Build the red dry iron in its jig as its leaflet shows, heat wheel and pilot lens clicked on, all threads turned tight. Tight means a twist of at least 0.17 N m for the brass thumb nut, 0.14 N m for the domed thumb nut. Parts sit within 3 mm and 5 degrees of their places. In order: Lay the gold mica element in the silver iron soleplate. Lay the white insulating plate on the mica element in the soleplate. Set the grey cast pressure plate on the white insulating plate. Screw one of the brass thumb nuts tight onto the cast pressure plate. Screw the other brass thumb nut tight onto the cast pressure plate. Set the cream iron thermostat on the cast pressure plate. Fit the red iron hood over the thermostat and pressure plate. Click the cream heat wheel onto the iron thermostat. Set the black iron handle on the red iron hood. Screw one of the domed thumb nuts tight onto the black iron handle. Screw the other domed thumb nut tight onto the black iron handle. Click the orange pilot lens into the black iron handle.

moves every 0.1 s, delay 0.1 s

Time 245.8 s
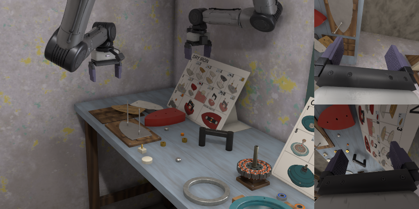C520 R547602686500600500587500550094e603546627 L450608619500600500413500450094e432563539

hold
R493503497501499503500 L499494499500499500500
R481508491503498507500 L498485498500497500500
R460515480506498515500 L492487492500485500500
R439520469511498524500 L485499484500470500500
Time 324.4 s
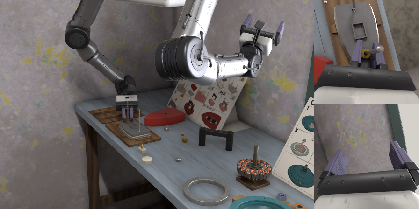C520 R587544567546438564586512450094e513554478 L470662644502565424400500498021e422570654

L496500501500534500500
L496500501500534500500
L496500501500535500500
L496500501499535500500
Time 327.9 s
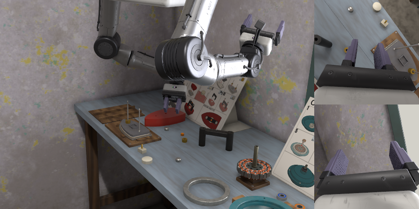C520 R587544567546438564586512450094e513554478 L518643619482564425403499523039e449580653

L532531485500490500500
L518532492
L506530498501498499500
L500523500
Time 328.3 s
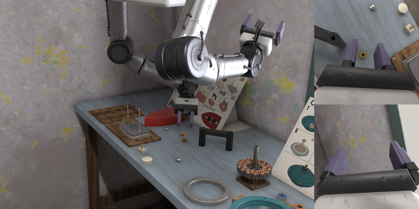C520 R587543567546438564586512450094e513554478 L530657614491564424401500512039e465584644

L498514501
L500506500
hold
hold
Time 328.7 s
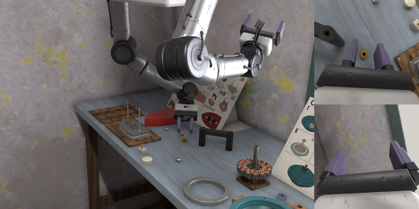C520 R587544567546438564586512450094e513554478 L529661614491564424401500512039e467584644

hold
L500508500
L500515500
L500518500
L500517500
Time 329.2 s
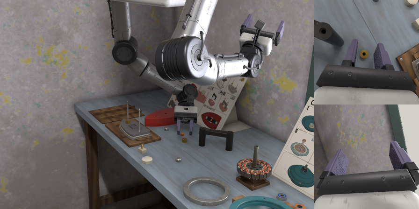C520 R587544567546438564586512450094e513554478 L529664614491564424401500512039e469584643

L500513501
L500509500
hold
hold
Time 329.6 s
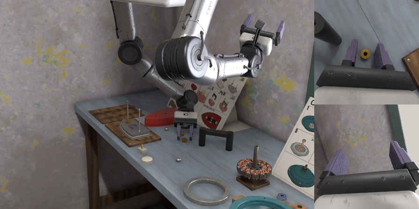C520 R587544567546438564586512450094e513554478 L529670614491564424401500512039e475584642

hold
L500500500500500500474
hold
hold
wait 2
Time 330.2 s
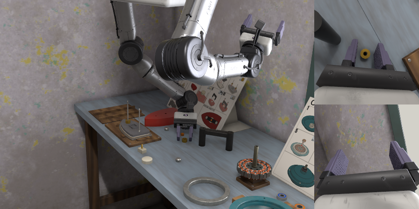C520 R587544567546438564586512450094e513554478 L529670614491564424401500512039e475584642

hold
hold
hold
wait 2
L499491500
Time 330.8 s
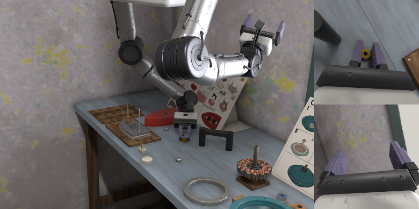C520 R587544567546438564586512450094e513554478 L529670614491564424401500512021e475584642

L496481501500502500500
L483471502500506501500
L470465503499511501500
L459462504499515500500
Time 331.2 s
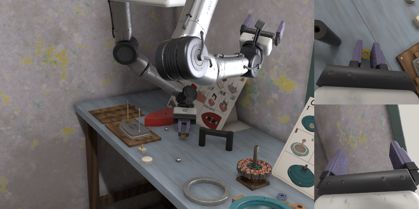C520 R587543567545438564586511450094e514554478 L525661615487565425402500517021e462583645

L455463505499517500500
L453464505499517500500
L453464505499517501500
L453464506499517501500
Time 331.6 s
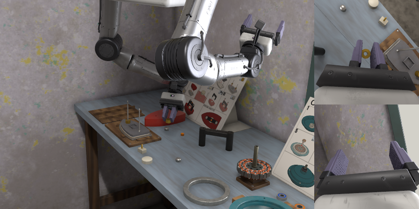C520 R587544567545438564586511450094e514554478 L509648617472565429407500537021e449581651

L454465506499517501500
L457470505500516500500
L462477504500514500500
L470491504499512501500
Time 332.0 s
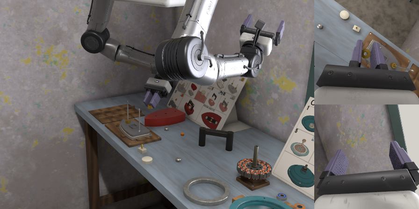C520 R587544567545438564586512450094e514554478 L490634619456565438418500557021e435575659

L479504503499508501500
L489510501
L495510500500502500500
hold
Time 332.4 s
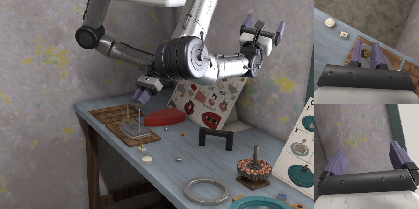C520 R587544567546438564586512450094e513554478 L481633620449564443426500567021e431572661

L501502500
hold
hold
L500501500
L500502501
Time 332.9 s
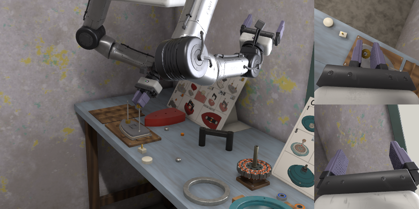C520 R587544567546438564586512450094e513554478 L481635620448564443426500568021e431572661

L500504501
L500507500
L500514500
L500521500
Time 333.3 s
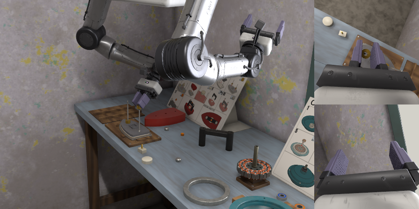C520 R587544567546438564586512450094e513554478 L481636621448564443426500567021e432573661

L500533500
L500541500
L501541500
L501535500
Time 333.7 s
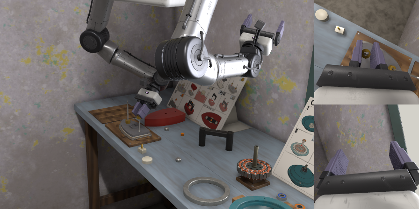C520 R587544567546438564586512450094e513554478 L481651620448564443426500567021e439577657

L500524500
L500513501
L500506501
L500503501
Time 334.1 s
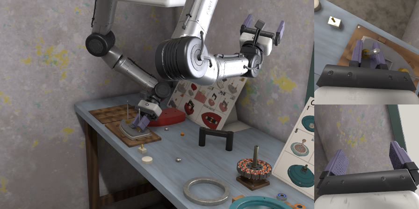C520 R587544567546438564586512450094e513554478 L481660620448564443426500567021e442578655

L500501500
hold
hold
L500500500
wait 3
L500500500500500500510
L500500500500500500506
hold
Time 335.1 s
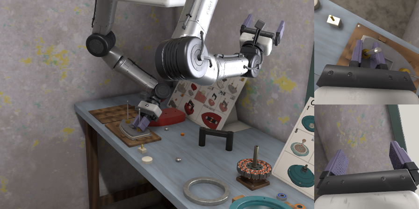C520 R587544567546438564586512450094e513554478 L481661620448564443426500567021e443578654

hold
hold
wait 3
L507502502
L512503505
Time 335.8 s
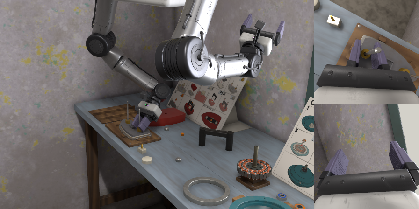C520 R587544567546438564586512450094e513554478 L481661620448564443426500568027e443578654

L506503509
L495501508
L483501496
L480500483
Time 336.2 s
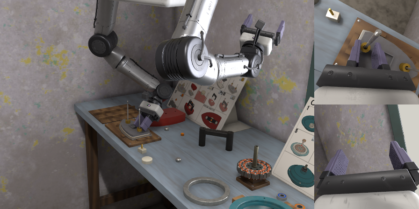C520 R587543567545438564586511450094e513554478 L482662622449564443426501567028e443578655

L486500480
L501500487
L516500503
L521500516
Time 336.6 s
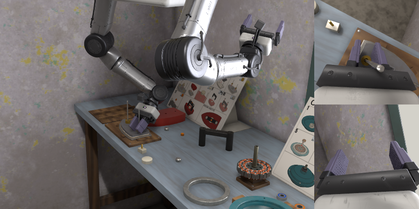C520 R587544567546438564586512450094e514554478 L479662617448564444426500568028e441579653

L513500518
L499500513
L484500497
L479500483
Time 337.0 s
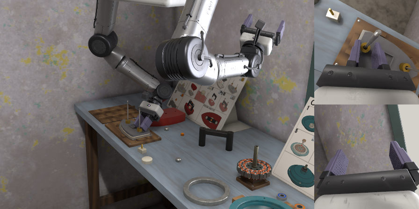C520 R587543567545438564586511450094e513554478 L482662622449564443426501567028e443578655

L486500481
L501500487
L517500503
L521500516
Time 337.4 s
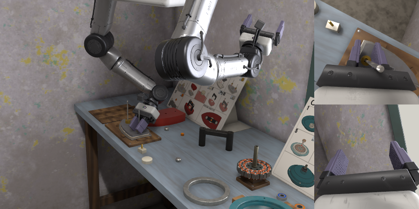C520 R587544567546438564586512450094e514554478 L479662617448564444426500568028e441579652

L514500519
L500500513
L484500497500500500500
L479500483
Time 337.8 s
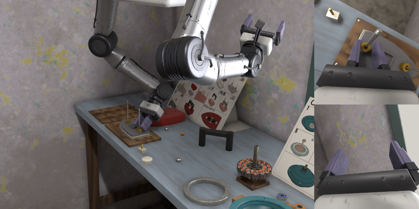C520 R587543567545438564586511450094e513554478 L481662622449564443426501567028e443579654

L487500481
L501500487
L516500503
L521500517
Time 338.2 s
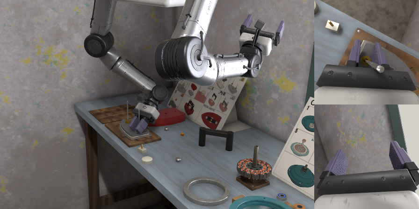C520 R587544567546438564586512450094e514554478 L479662617448564444426499568028e441579652

L514500519
L499500513
L483500497
L479500483
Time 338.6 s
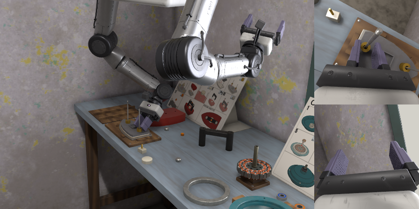C520 R587543567545438564586512450094e513554478 L482662623449564443426500567028e444579655

L488500481
L501500487
L516500503
L521500517
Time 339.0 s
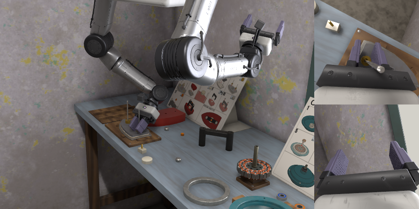C520 R587544567546438564586512450094e514554478 L480662618448564444426499567028e442579652

L514500519
L499499513
L483500497
L479500483e485497497
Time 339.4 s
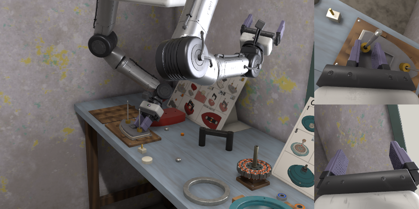C520 R587543567545438564586512450094e513554478 L481662622449564443426500567028e443579654

L488500480
L502500488
L517500503
L521500516
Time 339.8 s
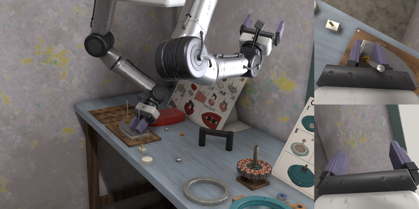C520 R587544567546438564586512450094e514554478 L479662618448564444426499568028e441579653

L514500519
L500500513
L484500497
L478500483
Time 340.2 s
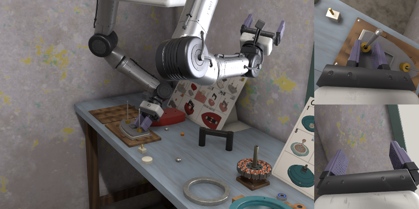C520 R587543567545438564586512450094e513554478 L482662623449564443426500567028e445579655

L484501483
L494501489
L501500496
hold
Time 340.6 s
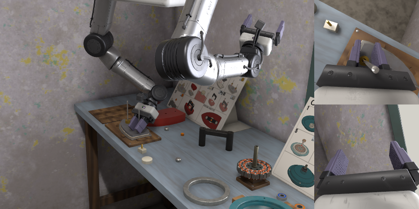C520 R587544567546438564586512450094e514554478 L478662618448564443426500567027e440578653

hold
hold
L502500497
L506500497
L513500506
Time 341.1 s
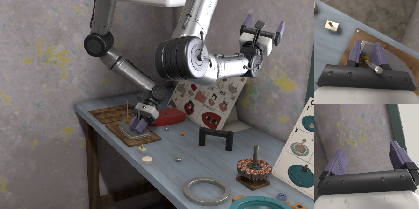C520 R587544567546438564586512450094e513554478 L478662617448564443426500567027e441579652

L519500517
L514500520
L500500514
L483500497
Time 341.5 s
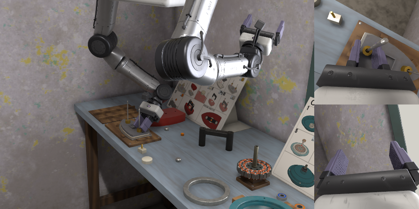C520 R587544567546438564586512450094e513554478 L483662622448564443426500567027e445579654

L479500483
L486501480
L500501487
L515500503
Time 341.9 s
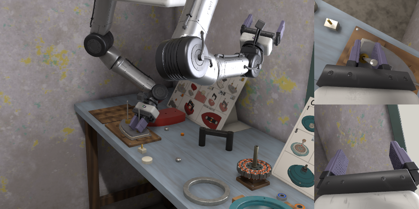C520 R587544567546438564586512450094e514554478 L478662618448564443426500567027e441579652

L520500515
L513500519
L500500514
L483500497
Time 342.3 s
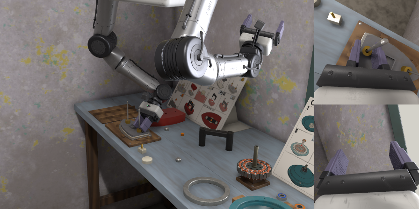C520 R587544567546438564586512450094e513554478 L483662622448564443426500567027e445579654

L478500482
L485501480
L500501487
L517500504
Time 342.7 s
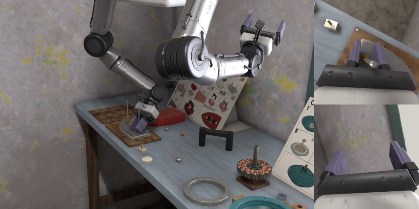C520 R587544567546438564586512450094e514554478 L477662618448564443426500567027e440578653

L521500515
L513500519
L499500513
L483500497
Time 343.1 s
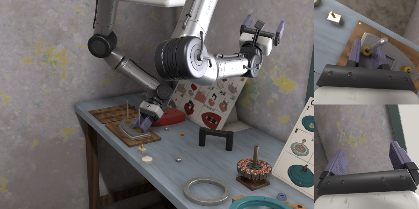C520 R587544567546438564586512450094e513554478 L483662622448564443426500567027e445579654

L479500483
L487501481
L500500488
L516500504
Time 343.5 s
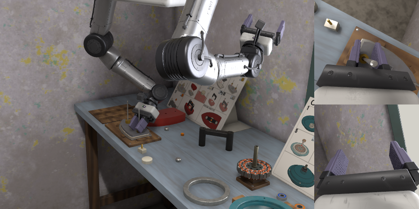C520 R587544567546438564586512450094e514554478 L478662618448564443426500567027e441579652

L521500515
L513500519
L499500513
L484500497e488496504
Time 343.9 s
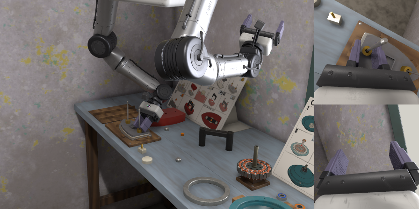C520 R587543567545438564586512450094e513554478 L483662623448564443426500567027e444579654

L479500485
L489501489
L502502500
L507501504
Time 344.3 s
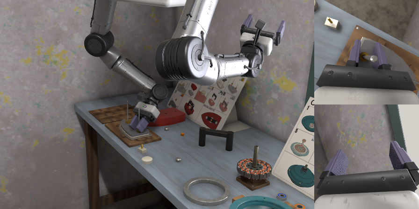C520 R587544567546438564586512450094e514554478 L479662619449564443426500567027e442578654

L506500503
hold
hold
L500500500500500500485
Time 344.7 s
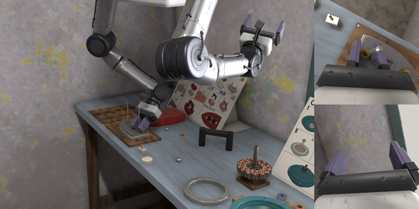C520 R587544567546438564586512450094e513554478 L480662620448564443426500567027e443579654

hold
hold
hold
hold
hold
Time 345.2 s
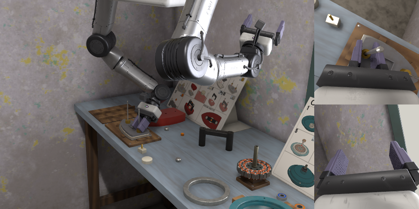C520 R587544567546438564586512450094e513554478 L480662620448564443426500567021e443579654

hold
hold
L499500501500513500500
L498500502500527500500
L498500503500534500500
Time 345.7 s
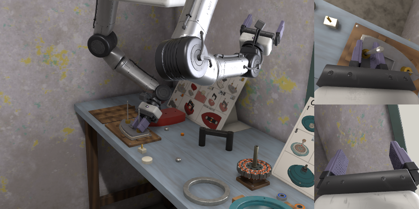C520 R587544567546438564586512450094e513554478 L480662621439564453439500579021e447580654

L498500503500534500500
L498500503500534500500
L499500504500534500500
L500500504500534500500
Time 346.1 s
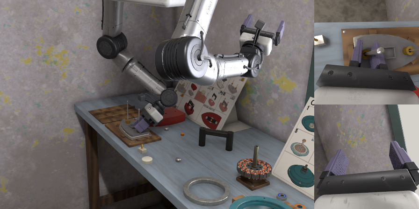C520 R587544567546438564586512450094e513554478 L479662622425564482476499597021e454581654

L501500504500532500500
L500500502500521500500
L500500501
hold
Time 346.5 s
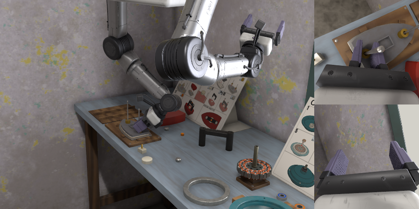C520 R587544567546438564586512450094e513554478 L480662623424564510512499599021e460582653

hold
L500500500500501500510
L500500500500501500506
hold
hold
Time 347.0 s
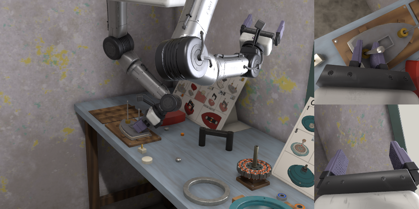C520 R587544567546438564586512450094e513554478 L480662623424564510513500599021e461582653

hold
hold
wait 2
L500490500500500500513
L500477499500500499500
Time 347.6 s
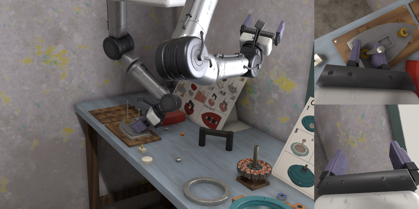C520 R587544567546438564586512450094e513554478 L480662623424564511513499599027e461582653

L500461497499502497500
L500449495499505495500e486490525
L502443491498508492500e497486534
L503449488497511488500e511486535
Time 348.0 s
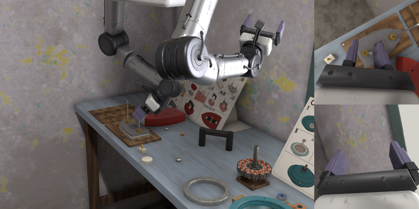C520 R587544567545438564586512450094e514554478 L480644621429569513518500598040e455579660

L505478478494518480500e516491522
L506510467490525473500e514499505
L507533461486528471500
L507542462484527473500e499506489
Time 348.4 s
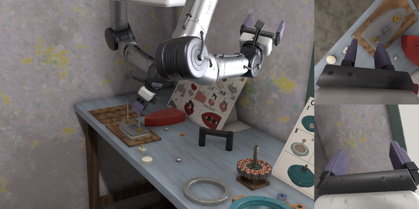C520 R587544567545438564586512450094e514554478 L483641608465591520550500587040e461576668

L507541467484524477500e497505489
L506536470484521481500
L505531477487516486500
L503526484490511491500
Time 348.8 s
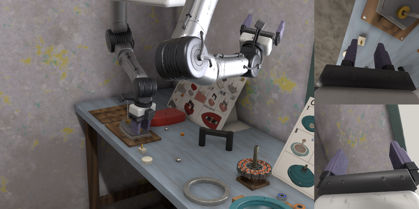C520 R587543567546438564586512450094e513554478 L485655597493600507572500569040e460578664

L501519492494506495500
L501513497
hold
L501502500
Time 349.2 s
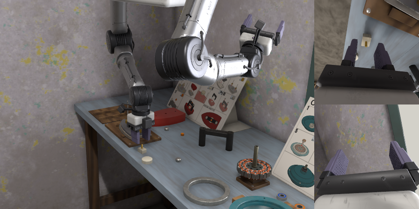C520 R587544567546438564586512450094e513554478 L485663594500600501577500564040e460579662

L500500500
hold
L500501500
L500508500
L500514500
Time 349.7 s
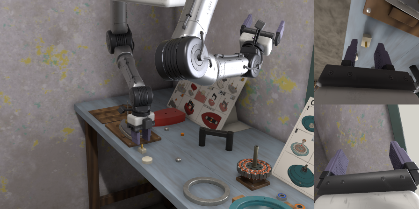C520 R587544567546438564586512450094e513554478 L485664594500600500577500564040e461579661

L500517500500501500500
L500517500
L500513500
L500508500
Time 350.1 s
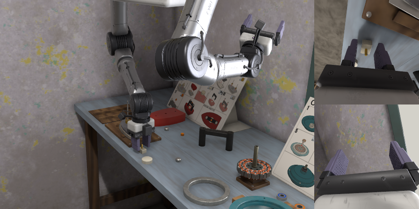C520 R587544567546438564586512450094e513554478 L485670594500600501577500563040e461580659

L500504500
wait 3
L500500500500500500473
hold
hold
